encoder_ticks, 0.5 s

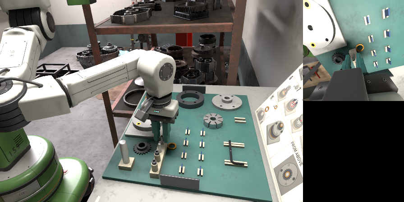R joints 72 76 -96 122 75 -92 -30, 763 -140 63, 0 0 -100, 99 -17 0, 20. Torso joints 357. Base. Camera 877 -651 507, -22 83 -52, 97 21 -8
2866,2918,951,3436,2905,1001,1711,20,357,0,0,2048

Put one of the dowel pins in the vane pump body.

2866,2918,951,3437,2903,1002,1709,0,357,0,0,2048
